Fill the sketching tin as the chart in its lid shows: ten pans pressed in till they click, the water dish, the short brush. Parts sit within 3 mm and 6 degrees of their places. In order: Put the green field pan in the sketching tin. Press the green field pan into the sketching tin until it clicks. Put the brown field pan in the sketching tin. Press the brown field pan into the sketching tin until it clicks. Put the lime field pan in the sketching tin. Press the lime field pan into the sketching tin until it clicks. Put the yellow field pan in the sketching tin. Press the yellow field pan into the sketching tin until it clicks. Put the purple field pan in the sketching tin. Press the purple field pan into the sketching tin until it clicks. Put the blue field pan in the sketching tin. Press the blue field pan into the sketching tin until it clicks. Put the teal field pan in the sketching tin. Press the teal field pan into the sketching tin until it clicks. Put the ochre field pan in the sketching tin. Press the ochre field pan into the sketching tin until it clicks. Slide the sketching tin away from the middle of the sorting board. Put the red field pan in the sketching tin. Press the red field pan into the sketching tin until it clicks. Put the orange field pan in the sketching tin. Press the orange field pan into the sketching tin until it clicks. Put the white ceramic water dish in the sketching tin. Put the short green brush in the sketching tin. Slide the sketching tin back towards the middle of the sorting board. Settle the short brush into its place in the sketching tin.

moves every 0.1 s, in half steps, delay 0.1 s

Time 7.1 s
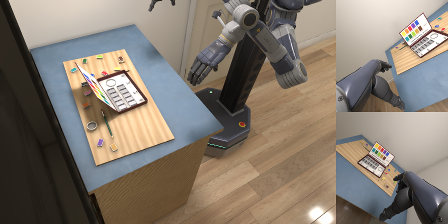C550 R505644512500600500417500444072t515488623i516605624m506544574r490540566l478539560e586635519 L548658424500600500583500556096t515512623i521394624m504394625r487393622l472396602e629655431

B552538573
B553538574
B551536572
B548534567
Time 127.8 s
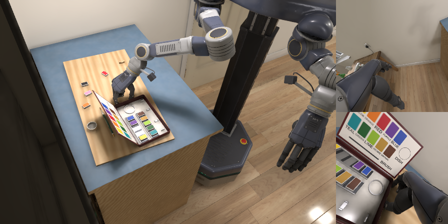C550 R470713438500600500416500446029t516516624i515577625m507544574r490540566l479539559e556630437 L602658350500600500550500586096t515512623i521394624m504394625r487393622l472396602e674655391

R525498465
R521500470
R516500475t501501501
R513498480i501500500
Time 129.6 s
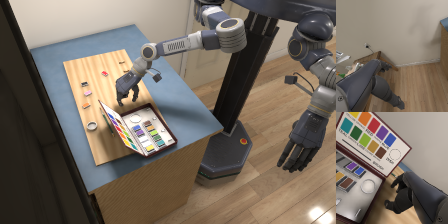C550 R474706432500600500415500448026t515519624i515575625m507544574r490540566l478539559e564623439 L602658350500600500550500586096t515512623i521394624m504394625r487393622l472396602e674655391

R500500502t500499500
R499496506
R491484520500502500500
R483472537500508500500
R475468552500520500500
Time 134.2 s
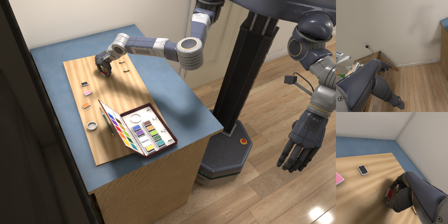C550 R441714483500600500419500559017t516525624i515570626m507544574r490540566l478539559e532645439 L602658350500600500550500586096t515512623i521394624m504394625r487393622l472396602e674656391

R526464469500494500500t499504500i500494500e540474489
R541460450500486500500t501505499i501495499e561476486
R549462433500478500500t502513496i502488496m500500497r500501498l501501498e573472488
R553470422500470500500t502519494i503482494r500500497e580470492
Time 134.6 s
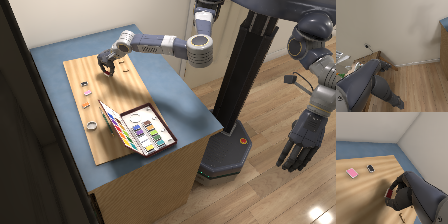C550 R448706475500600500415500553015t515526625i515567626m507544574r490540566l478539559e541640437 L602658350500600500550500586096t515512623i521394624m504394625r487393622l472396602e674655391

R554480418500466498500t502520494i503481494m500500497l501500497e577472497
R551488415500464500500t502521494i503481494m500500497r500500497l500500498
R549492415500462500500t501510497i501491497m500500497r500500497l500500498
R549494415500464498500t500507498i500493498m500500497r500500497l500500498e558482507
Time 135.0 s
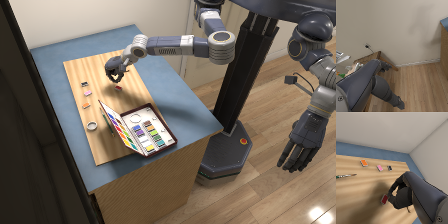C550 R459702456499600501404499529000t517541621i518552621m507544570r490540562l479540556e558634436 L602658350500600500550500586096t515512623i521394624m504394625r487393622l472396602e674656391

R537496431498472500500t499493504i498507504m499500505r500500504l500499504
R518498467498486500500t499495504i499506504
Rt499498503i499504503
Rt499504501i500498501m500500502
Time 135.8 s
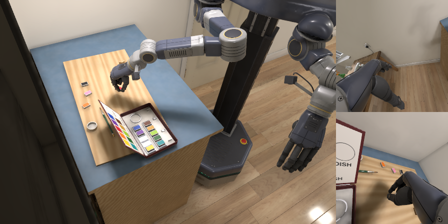C550 R466701445500600501401500513000t515537625i516557626m506544574r490540566l479539560e567631438 L602658350500600500550500586096t515512623i521394624m504394625r487393622l472396602e674655391

R480490549498520500500
R476496558498526500500
R475506562500528500500e466514494
R476516558500528500500
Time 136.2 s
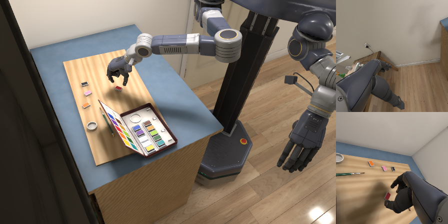C550 R461699455500600500404500529025t515519625i515574626m506544575r490540566l479539560e563632437 L602658350500600500550500586096t515512623i521394624m504394625r487393622l472396602e674655391

R482528541500522500500
R491534522500516500500
R497530512
R499522506
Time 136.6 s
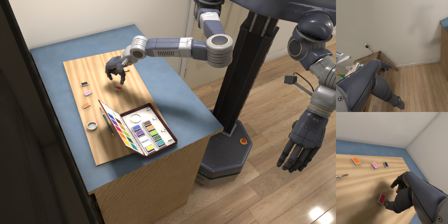C550 R458706462500600500410500543026t515519625i515575626m506544575r490540566l479539560e557637436 L602658350500600500550500586096t515512623i521394624m504394625r487393622l472396602e674656391

R499514504
R500508502
R501504502
hold
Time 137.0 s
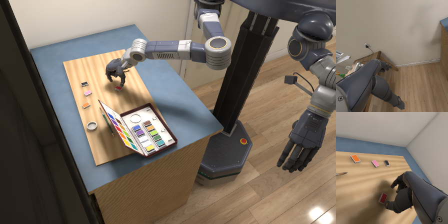C550 R458709463500600500410500543026t515519625i515575626m506544575r490540566l479539560e556640436 L602658350500600500550500586096t515512623i521394624m504394625r487393622l472396602e674655391

R500500502500502500500
hold
R500498502500500500500
R502498500500498500500
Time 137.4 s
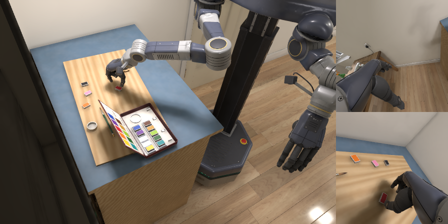C550 R458709463500600500410500544026t515519625i515575626m506544575r490540566l479539560e556640436 L602658350500600500550500586096t515512623i521394624m504394625r487393622l472396602e674655391

R508498494500496500500e510494500
R511496488500494500500e512490501
R511498490
R508502494500498500500
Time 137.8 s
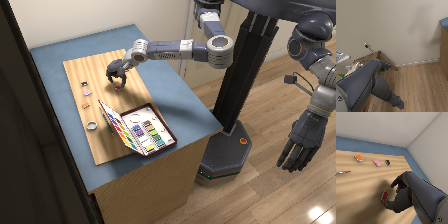C550 R460708461500600500409500541026t515519625i515575626m506544575r490540566l479539560e558639436 L602658350500600500550500586096t515512623i521394624m504394625r487393622l472396602e674655391

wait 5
R499500504
hold
hold
R500508502
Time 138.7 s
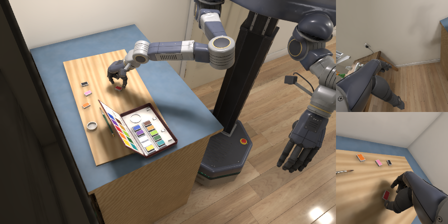C550 R460709460500600500408500540026t515519625i515575626m506544575r490540566l479539560e559639436 L602658350500600500550500586096t515512623i521394624m504394625r487393622l472396602e674655391

R500516502
R500520502
R500522502
R500518502
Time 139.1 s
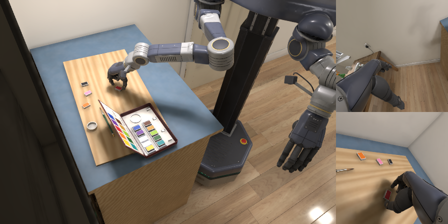C550 R460711460500600500408500540026t515519625i515575626m506544575r490540566l479539560e559641436 L602658350500600500550500586096t515512623i521394624m504394625r487393622l472396602e674655391

R500512502
hold
R501502502498498500500
Ri500501499
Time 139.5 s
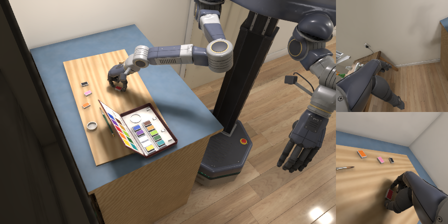C550 R460714460500600500408500540026t515519625i515575626m506544575r490540566l479539560e559643436 L602658350500600500550500586096t515512623i521394624m504394625r487393622l472396602e674655391

Rt500499499
Rt500506500i500494500
Rt500506500i500496500
Rt500505500
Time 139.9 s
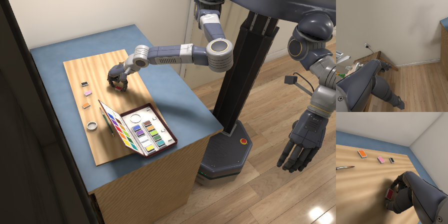C550 R460714460500600500408500539026t515519624i515575625m506544575r490540566l479539560e558642436 L602658350500600500550500586096t515512623i521394624m504394625r487393622l472396602e674656391

Rt500505500i500493500
Rt500505500i500495500
Ri500495500
Rt500505500i500493500
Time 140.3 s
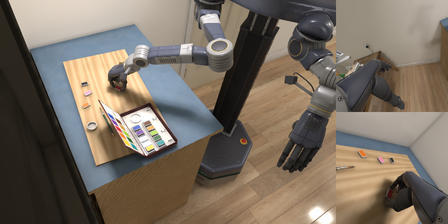C550 R460714460500600500408500539017t515526625i515570626m506543574r490540566l479539560e558642436 L602658350500600500550500586096t515512623i521394624m504394625r487393622l472396602e674655391

Rt500502499i500497499
Rt500506498i501492498m500500499r500500499l500501499
R501504502t501511497i502488497m500500497r500500497l501500497
R502500500t501513496i502486496
R503490495m500500497r500500497l501500497
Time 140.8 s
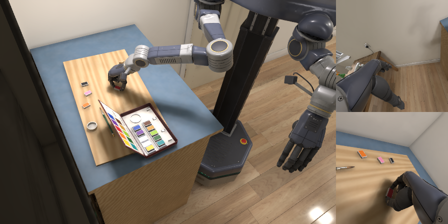C550 R460714460500600500408500539013t515528624i515569625m506544572r490540563l479539557e559642436 L602658350500600500550500586096t515512623i521394624m504394625r487393622l472396602e674655391

R508478485500498500500t501512497m500500497r500500497l501500497e513484499
R518468465500492500500i502487497m500500497
R530464443500484500500m500500497r500500497l500500498
R535466430500474500500t501513497m500500497r500500497l500500498
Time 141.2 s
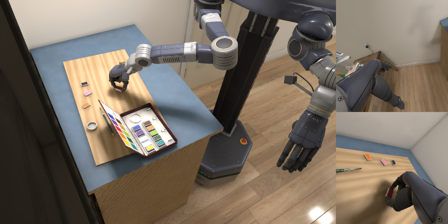C550 R463709454500600500406500535013t515528624i515568625m506544569r490540561l480539555e562639436 L602658350500600500550500586096t515512623i521394624m504394625r487393622l472396602e674655391

R538470427500466500500e543472510
R538474425500464500500m500500497r500501498l500501498e538468511
R536476424500464500500
R536480424500464500500m500500497
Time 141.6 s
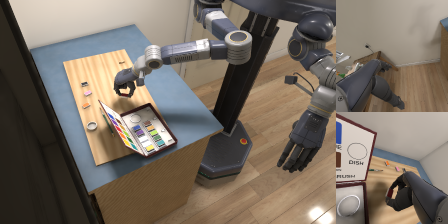C550 R472703437500600500401500511013t515528624i515568625m506544566r491540558l479540552e573634439 L602658350500600500550500586096t515512623i521394624m504394625r487393622l472396602e674655391

R537482422498464500500m500501498r499501499l500501499
R537482422498464500500e516474510
R537480422500464500500
R536482424500464500500m500501499r500501499l500501499
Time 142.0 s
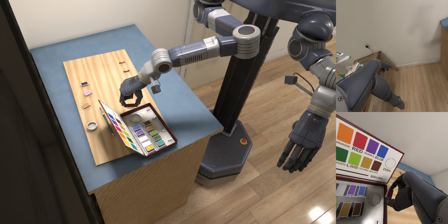C550 R480699419500600500401500484013t515528624i515568625m506545563r490541557l478541551e579629441 L602658350500600500550500586096t515512623i521394624m504394625r487393622l472396602e674656391

R536486424499464498500
R539496423499464498500e500486502
R537508422498466500500e496494499
R531528437500474500500e493512494
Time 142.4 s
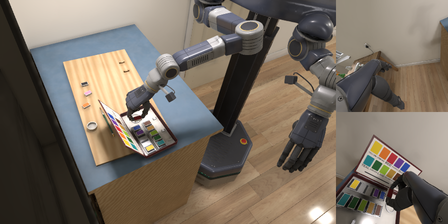C550 R489697402500600500410500457014t515528624i515568625m506545562r490542556l478542551e581626443 L602658350500600500550500586096t515512623i521394624m504394625r487393622l472396602e674655391

R523544456500482500500e490524491
R512542476e493520494
R504532493e491520494
R500520500
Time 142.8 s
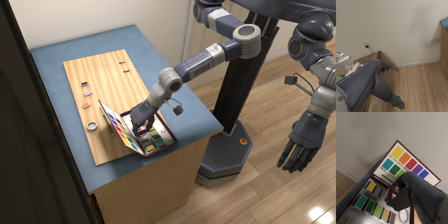C550 R493706393500600501415500447014t515528624i515568625m506545562r490542556l478542551e580630441 L602658350500600500550500586096t515512623i521394624m504394625r487393622l472396602e674655391

R500512502
R500506502
hold
hold
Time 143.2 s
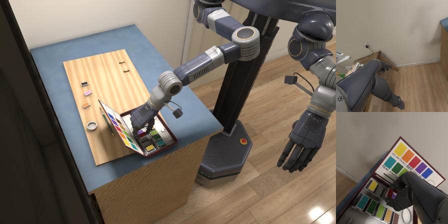C550 R493708392500600500415500448014t515528624i515568625m506545562r490542556l478542551e580631441 L602658350500600500550500586096t515512623i521394624m504394625r487393622l472396602e674655391

hold
R501504502
R504510501500502500500
R504514501t502513497r500501500
R501512502
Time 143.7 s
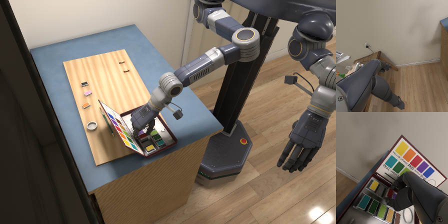C550 R493709392500600500414500448014t515528624i515568625m506545562r490542556l478542551e580632441 L602658350500600500550500586096t515512623i521394624m504394625r487393622l472396602e674655391

R500510502
R499508504
R499506504
hold
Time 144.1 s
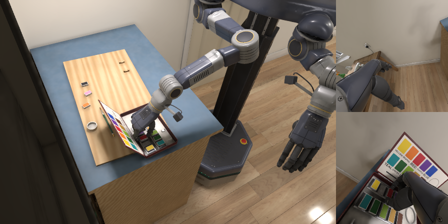C550 R494712392500600500414500448014t516528624i515568625m506545562r490543556l478542551e580634441 L602658350500600500550500586096t515512623i521394624m504394625r487393622l472396602e674655391

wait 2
R500500502t501506499i501494499
R500498502t500501500i500500501
R499494504t500499500i500502500
R499490504t500497500i500503500
R500482502t500496500i500503499
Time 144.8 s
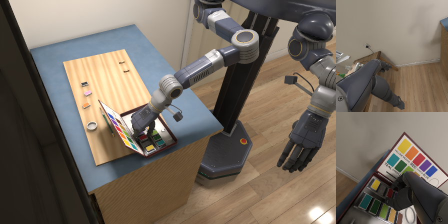C550 R494711392500600500414500448016t516527625i515570626m506545562r490543556l478542551e580634441 L602658350500600500550500586096t515512623i521394624m504394625r487393622l472396602e674655391

R501476504t500496500i500503500
R508480510501500496500t500496500i500501500m500499504r500498503l500499503
R517490516504500493500m500499506r500497504e500482502
R518498519504500493500r500498506l501498506
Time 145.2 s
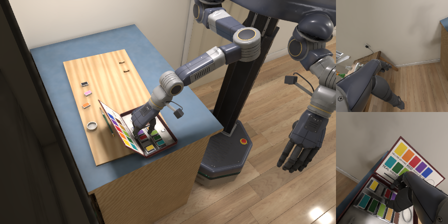C550 R494707393501600501414501448022t516523625i515573626m506545563r490542557l478541551e581632442 L602658350500600500550500586096t515512623i521394624m504394625r487393622l472396602e674655391

R517502516504500493500m500500506l500499503
R512506511m500500505r500500502
R503510507m500499505r500500502l500500502
R499516504m500500502r500500502
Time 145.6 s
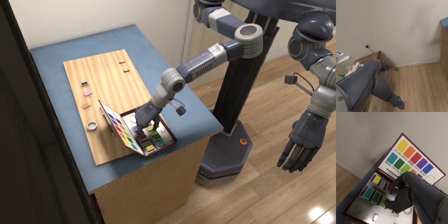C550 R498708396506600503415507448022t516521625i515572626m506544571r490540562l478540556e582629442 L602658350500600500550500586096t515512623i521394624m504394625r487393622l472396602e674655391

R499520504i500501500m500500502
R501526504t499500500m500500501r500500502l500500502
R501528504r500500502
R503520505i499504501l501500501
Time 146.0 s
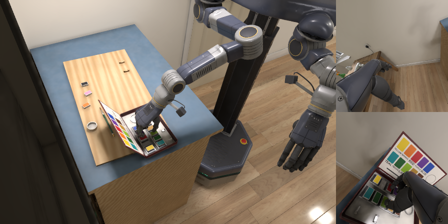C550 R498709396504600502414505448021t515521625i516570625m506544574r490540564l478540558e582631442 L602658351500600500550500586096t515512623i521394624m504394625r487393622l472396602e674655391

R505510505i499506502
R503498505i499506502e494492499
R501488504i499506502e498484501
R499488504i499506501l500499501
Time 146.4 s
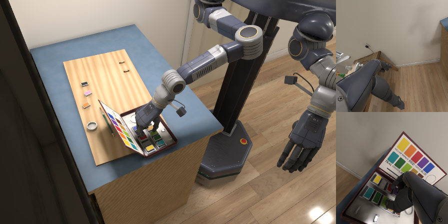C550 R498709396505600503415506448021t515521625i515571625m506544574r490540566l479540559e582630442 L602658350500600500550500586096t515512623i521394624m504394625r487393622l472396602e674655391

Ri500500499
Ri500497499
hold
R499496506t500497500i500501500
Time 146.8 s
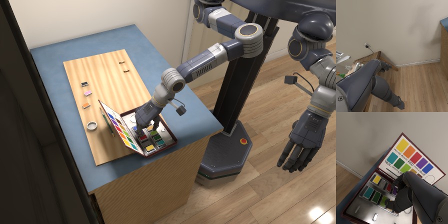C550 R498707396506600503415507448023t515521625i515575626m506544574r490540566l479539560e582629442 L602658350500600500550500586096t515512623i521394624m504394625r487393622l472396602e674655391

R490488518
R479478536
R463474559500498500500e486488497
R451478577500494502500e479492493
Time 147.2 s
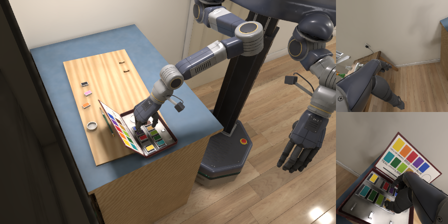C550 R496705399506600503415507448026t515518625i515575626m506544574r490540566l479539560e581626443 L602658350500600500550500586096t515512623i521394624m504394625r487393622l472396602e674655391

R443482585498492501500e468500488
R437484586498492501500
R431488582500490502500
R425490575499490504500
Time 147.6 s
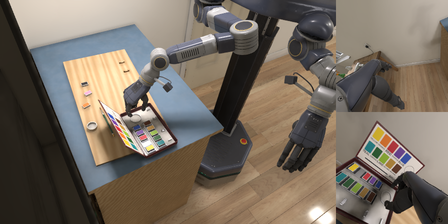C550 R484701417505600503417505444026t515518625i515575626m506544574r490540566l479539560e574625441 L602658350500600500550500586096t515512623i521394624m504394625r487393622l472396602e674656391

R415494562497490503500e407498486
R407498546498490501500e396504490
R399502526498490501500e394516496
R395508508499490504500e394522504
